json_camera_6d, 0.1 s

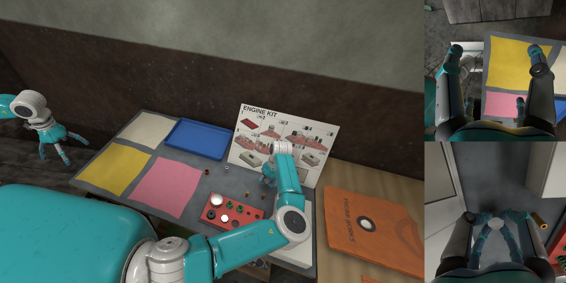R 252 179 876, -3 69 72, -92 27 -29, 22, tips 0 -16 123, 18 0 122, 0 20 123, -18 0 122. L -569 33 746, -3 69 73, -54 -62 57, 126, tips 0 73 123, 73 0 123, 0 -73 123, -73 0 123. Base. Camera 782, 3 -69 -72
{"right": {"position": [0.252, 0.179, 0.876], "rotation": [0.401, 0.672, -0.623, -0.915, 0.274, -0.294], "gripper": 0.022, "thumb": [0.000, -0.016, 0.123], "index": [0.018, 0.000, 0.122], "middle": [0.000, 0.020, 0.123], "ring": [-0.018, 0.000, 0.122]}, "left": {"position": [-0.569, 0.033, 0.746], "rotation": [-0.840, 0.380, -0.387, -0.542, -0.621, 0.566], "gripper": 0.126, "thumb": [0.000, 0.073, 0.123], "index": [0.073, 0.000, 0.123], "middle": [0.000, -0.073, 0.123], "ring": [-0.073, 0.000, 0.123]}, "base": [0.000, 0.000, 0.000]}

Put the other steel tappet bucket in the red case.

{"right": {"position": [0.252, 0.167, 0.863], "rotation": [0.402, 0.672, -0.622, -0.915, 0.274, -0.294], "gripper": 0.007, "thumb": [0.000, -0.007, 0.118], "index": [0.006, 0.000, 0.116], "middle": [0.000, 0.005, 0.116], "ring": [-0.006, 0.000, 0.116]}, "left": {"position": [-0.569, 0.033, 0.746], "rotation": [-0.840, 0.380, -0.387, -0.542, -0.621, 0.566], "gripper": 0.126, "thumb": [0.000, 0.073, 0.123], "index": [0.073, 0.000, 0.123], "middle": [0.000, -0.073, 0.123], "ring": [-0.073, 0.000, 0.123]}, "base": [0.000, 0.000, 0.000]}
